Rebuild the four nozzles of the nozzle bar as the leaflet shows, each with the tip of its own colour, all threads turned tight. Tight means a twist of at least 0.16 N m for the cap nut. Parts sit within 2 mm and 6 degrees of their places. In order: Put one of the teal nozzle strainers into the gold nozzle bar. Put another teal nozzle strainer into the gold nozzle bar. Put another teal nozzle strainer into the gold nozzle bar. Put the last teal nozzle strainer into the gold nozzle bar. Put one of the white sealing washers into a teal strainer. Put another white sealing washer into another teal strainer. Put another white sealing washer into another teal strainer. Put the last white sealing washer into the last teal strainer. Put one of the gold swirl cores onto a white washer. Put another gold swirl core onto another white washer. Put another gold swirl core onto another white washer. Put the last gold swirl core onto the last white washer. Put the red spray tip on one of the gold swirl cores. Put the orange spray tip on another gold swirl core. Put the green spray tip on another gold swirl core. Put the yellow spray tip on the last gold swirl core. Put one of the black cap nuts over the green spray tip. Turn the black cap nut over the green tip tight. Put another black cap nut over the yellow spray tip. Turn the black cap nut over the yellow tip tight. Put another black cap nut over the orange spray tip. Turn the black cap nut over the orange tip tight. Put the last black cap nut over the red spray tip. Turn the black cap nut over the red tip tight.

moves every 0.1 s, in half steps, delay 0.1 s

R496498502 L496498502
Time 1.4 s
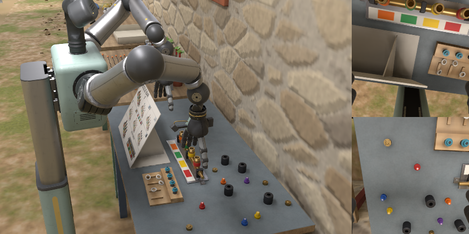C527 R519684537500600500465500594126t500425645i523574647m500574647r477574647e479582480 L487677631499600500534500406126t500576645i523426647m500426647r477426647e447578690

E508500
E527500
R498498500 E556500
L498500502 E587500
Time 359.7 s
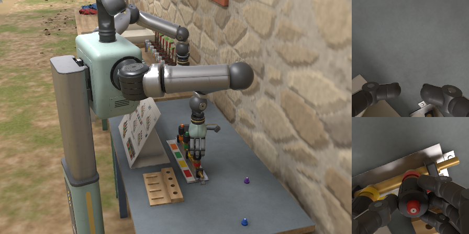C527 R523726605500600500486500401031t500478645i523517646m500527647r477517645e552617549 L508705733500600499591500460020t500520629i523398629m500482630r477398629e440602735

R500498498502608500500
R500498498502608500500
R500498498500608498500e500514496
R498498498500608498500
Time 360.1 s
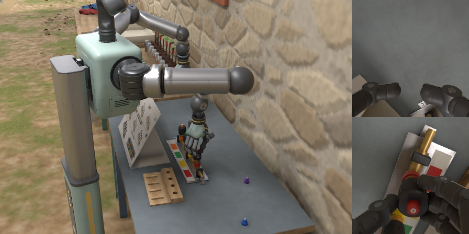C527 R523726605500600500419500442031t500478645i523517646m500526647r477518645e552620546 L508705733500600499591500460020t500520629i523398629m500482630r477398629e440603735

R498498498500608498500
R498498498500608500500e501508494
R498498498500608500500
R496498498500608498500
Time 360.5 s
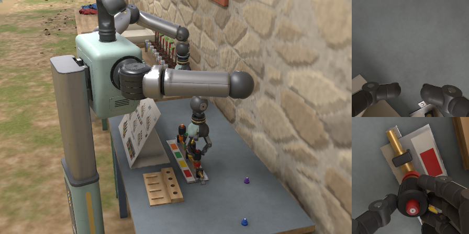C527 R524726604500600500402500520031t500478645i523517646m500526647r477518645e552623545 L508705733500600499591500460020t500520629i523398629m500482630r477398629e440603735

R496498498500608498500e502492502
R496498498500606498500e501486506
R496498498500608498500
R496498500500610498500e500510498
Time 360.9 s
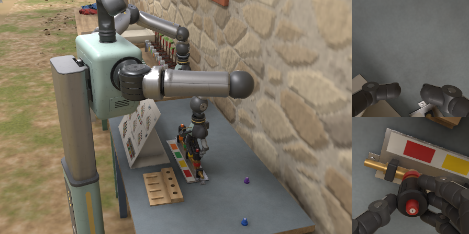C527 R523726604500600500446500584031t500477645i523517646m500526647r477518645e552622545 L508705733500600499591500460020t500520629i523398629m500482630r477398629e440603735

R496498500500608498500e502502500
R496498500500608498500e501488506 Le504502499
R496498500502608500500t500505499m500494499e500488504
R496498500500596500500t500502499m500497499
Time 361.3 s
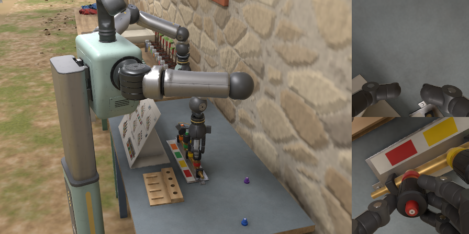C527 R523726604500600500525500597031t500477645i523517646m500525647r477518645e552623546 L508705733500600499591500460020t500520629i523398629m500482630r477398629e440603735

R496498500500576500500t500499500m500501500
R498498500500546498500i500501500r500501500
R498498498500520498500t500499500m500501500
Ri500502500m500501500r500502500
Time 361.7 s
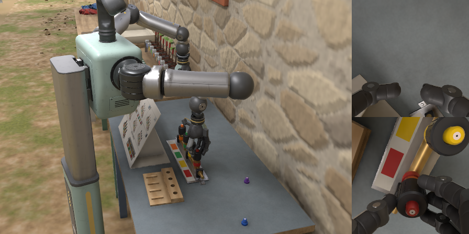C527 R522726604500600500573500568034t500475645i523517646m500527647r477518645e552624545 L508705733500600499591500460020t500520629i523398629m500482630r477398629e440603735

Rt500498500i500503500m500502500r500503500
Rt500494499i500507500m500505499r500508500
Rt500492500i500510501m500506500r500510501
Rt500494500i500509501m500504500
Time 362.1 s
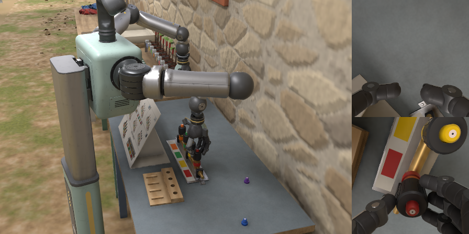C527 R522726604500600500575500566038t500473645i523520646m500529647r477521645e552624545 L508705733500600499591500460020t500520629i523398629m500482630r477398629e440603735

Rt500497500m500501500r500506501
R498498498500498500500i500504500m500499500
R498498498500478500500i500502500m500498500
R500500498500452500500
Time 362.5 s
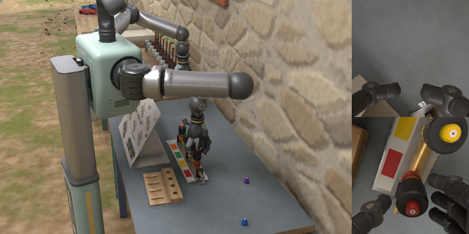C527 R522726604500600500574500567046t500468645i523529647m500532647r477529646e552624545 L508705733500600499591500460020t500520629i523398629m500482630r477398629e440603735

R500500498500424502500
R500498496500402502500e502484502
R502498496500394500500
R502498498500392500500
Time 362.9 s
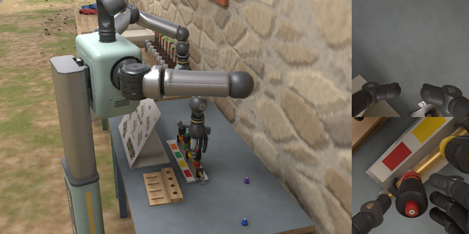C527 R523726604500600499530501595045t500468645i523530647m500531647r477530646e552622546 L508705733500600499591500460020t500520629i523398629m500482630r477398629e440603735

R500500498500392502500e499488508
R500498500500392502500
R500498500500394502500e501484508
R500498500500392500500
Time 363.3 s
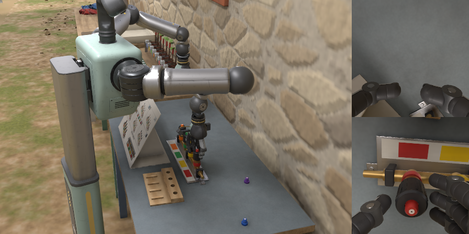C527 R523726604500600500451500587045t500468645i523530647m500531647r477530646e552619547 L508705733500600499591500460020t500520629i523398629m500482630r477398629e440603735

R500502500500392500500
R500502498500392502500e499484508
R502496500500394502500
R498496500500392500500
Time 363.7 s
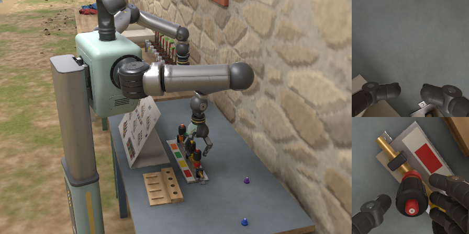C527 R523726604500600500403500524045t500468645i523530647m500531647r477530646e552616549 L508705733500600499591500460020t500520629i523398629m500482630r477398629e440602735

R498498502500392500500
R498500500500392502500e499484512
R498500500500392502500
R496498500500392500500
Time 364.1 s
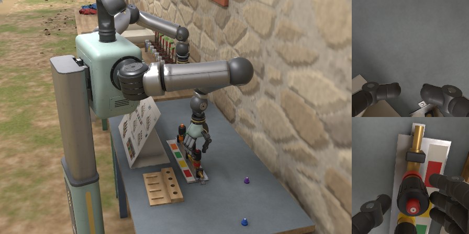C527 R523726605500600500416500445045t500468645i523530647m500531647r477530646e552612551 L508705733500600499591500460020t500520629i523398629m500482630r477398629e440602735

R496498500500392500500e500506502
R496498498500392502500
R497500496500394502500
R496498498500392502500
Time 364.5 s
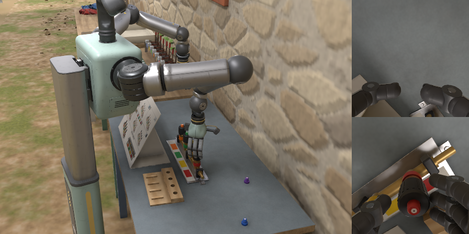C527 R523726605500600500482500402045t500468645i523530647m500531647r477530646e552612552 L508705733500600499591500460020t500520629i523398629m500482630r477398629e440603735

R494500497500392502500e502504496
R496498498500394500500
R497500496500394500500
R497500496500392502500e500500500
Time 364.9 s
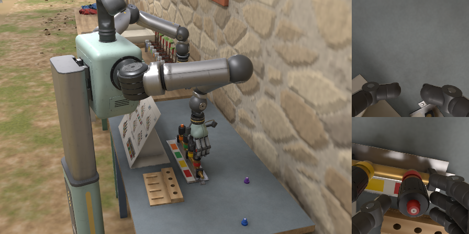C527 R522726605500600500559500420045t500468645i523530647m500531647r477530646e552611553 L508705733500600499591500460020t500520629i523398629m500482630r477398629e440602735

R499498496500390502500e501512492
R499498496500394502500t500501500i500499500m500499500r500499500
R499498496500408500500t500505500i500495500m500495500r500496500
R499498496502426500500r500495500
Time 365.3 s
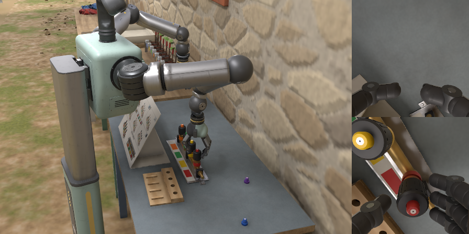C527 R522726605500600499599500488045t500468645i523530647m500530647r477530646e552611552 L508705733500600499591500460020t500520629i523398629m500482630r477398629e440603735

R499500496500456500500t500505500i500495500m500495500
R500500498500484500500t500505500i500495500m500499500r500495500
Rt500505500i500495500r500495500
Rt500505500
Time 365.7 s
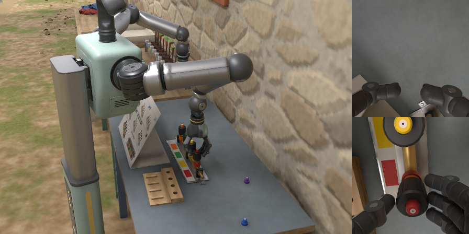C527 R522726604500600500597500524036t500473645i523524647m500527647r477525646e551610553 L508705733500600499591500460020t500520629i523398629m500482630r477398629e440603735

R498498498500504500500t500506498i500497499m500495499
R498498500500522500500t500513495i500494498m500491498r500495498
R498498500500548500500t500518493i500492497m500488497r500493497
R498498500500576498500t500515494i500494498r500494498
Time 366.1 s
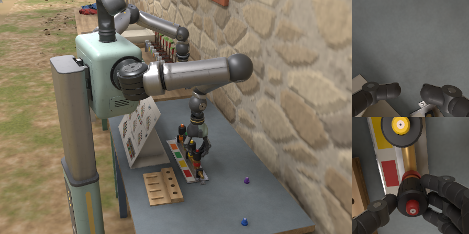C527 R522726604500600500598500518032t500477645i523520646m500527647r477521646e551611552 L508705733500600499591500460020t500520629i523398629m500482630r477398629e440603735

R500498500500596498500t500514495i500496499m500487497e503512492
R502498500502606498500t500511496i500499500m500487497
R502498500502610498500t500510497i500500501r500500501
R502498500500610500500t500509498i500501501m500488498e501512494
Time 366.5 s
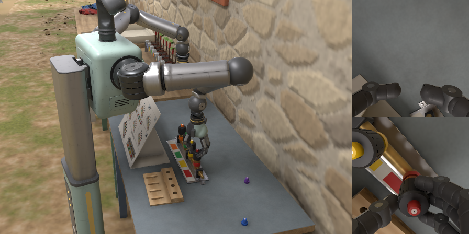C527 R522726605500600500588500453031t500479644i523514644m500527647r477515644e552614551 L508705733500600499591500460020t500520629i523398629m500482630r477398629e440602735

R502498498500608500500t500508498i500502501r500501501
R500498498500606498500t500507498m500491498r500502500
R500498498500608498500t500506498i500502500r500502500
R500498498500608500500t500504498i500502500m500492498r500503500e501512492 Le506504499
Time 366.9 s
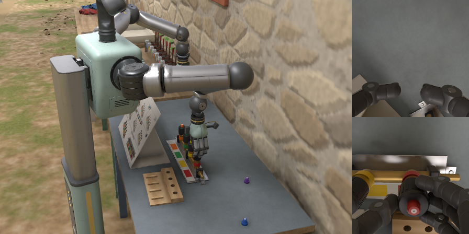C527 R523726605500600500525500403031t500478645i523515645m500527647r477516645e552617549 L508705733500600499591500460020t500520629i523398629m500482630r477398629e440603735

R500498498502610500500t500504499i500502501m500492498r500502501
R500498498500608498500m500491498
R500498498500606498500t500506498
R498498498500608498500i500499500r500499500e501510494 Le506504499
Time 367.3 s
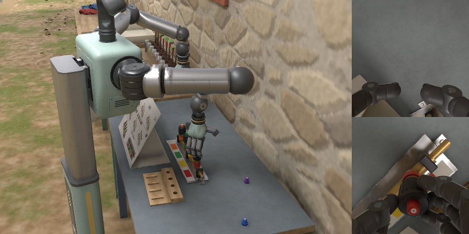C527 R523726605500600500446500416032t500478645i523517646m500527647r477519646e552620547 L508705733500600499591500460020t500520629i523398629m500482630r477398629e440603735

R498498498500608498500t500507498m500490498
R498498498500608498500
R499498496500608498500m500491498
R499498494500610500500t500506499m500492498e499508494
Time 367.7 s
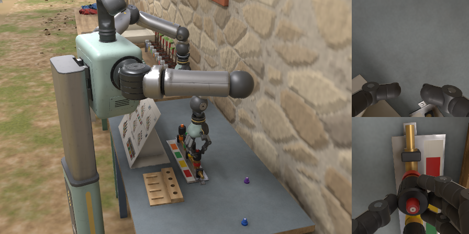C527 R523726605500600500402500481031t500478645i523517646m500526647r477518646e552623546 L508705733500600499591500460020t500520629i523398629m500482630r477398629e440603735

R497498496502608500500t500505499e500486502
R497498496500608498500i500501500m500493498 Le509494495
R497498496500608498500t500505499r500501500
R496498498500608498500t500504499e501512494
